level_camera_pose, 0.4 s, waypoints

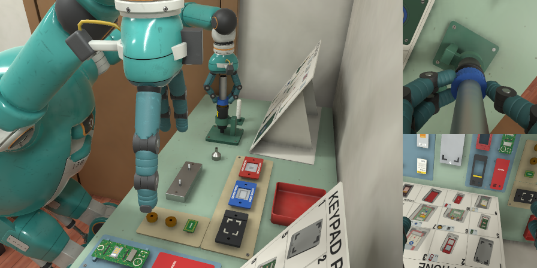R -46 195 308, 0 100 0, 9 0 100, 126, tips 0 -75 146, 12 74 147, -12 74 147. L 62 414 965, 0 100 1, -99 0 -14, 29, tips 0 24 145, 12 -23 146, -12 -22 146. Base. Camera 552, -1 49 87, 100 1 0
R489549327500600500509500600126t500500500i500500500m500500500 L515604491500600501401500486029t500500500i500500500m500500500 B500500500

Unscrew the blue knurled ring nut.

L516603491500600501449500414015t500484495i500512497m500510497
